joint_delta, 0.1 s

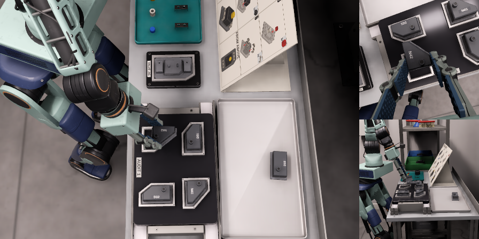R joints 61 7 19 131 33 35 -87, 381 -194 149, 38 12 -92, 32 -95 1, 44. Torso joints 374. Camera 571 -528 1229, -13 34 -93, 94 35 0

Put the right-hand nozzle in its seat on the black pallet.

R523516498534535477408490
